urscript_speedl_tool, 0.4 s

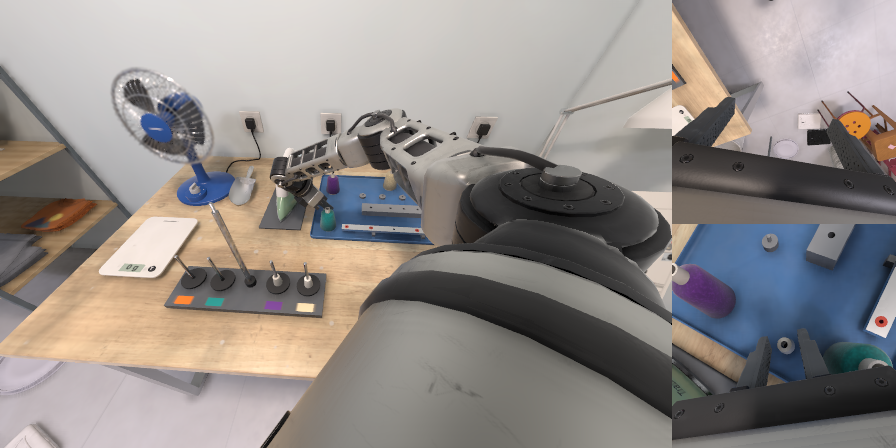R -33 483 572, 49 81 33, 56 0 -83, 32. L -510 124 -139, 0 100 0, -63 0 -78, 110. Base. Head -51 45. Camera 520, 0 71 71, 100 0 0

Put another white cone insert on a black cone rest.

speedl(in_tool([-0.006, 0.000, 0.009, 0.00, 0.00, 0.00]), a=5) # right
rq_move(180) # right
speedl(in_tool([0.000, 0.000, 0.000, 0.00, 0.00, 0.00]), a=5) # left
rq_move(0) # left
set_base([0.000, 0.000, 0.000])
set_head([0.00, 0.00])
